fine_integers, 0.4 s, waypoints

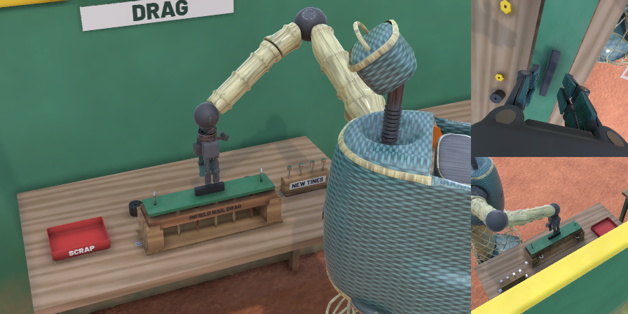R 643 -252 989, -1 -1 -100, -63 78 0, 44. Camera 26 1431 2116, 25 -82 -51, -96 -29 0
64299,-25244,98869,10486,-29494,75,4376

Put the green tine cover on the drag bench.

64348,-25449,93022,10361,-29576,-43,4376
